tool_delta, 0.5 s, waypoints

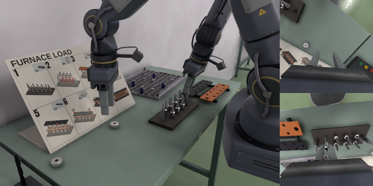R 191 326 816, -22 96 16, -58 0 -81, 16. L -92 272 549, 0 100 0, -13 0 -99, 44. Base. Camera 418, 0 39 92, 100 1 0

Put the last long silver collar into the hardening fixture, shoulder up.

R514500549500500500515 L500500500 B500500500
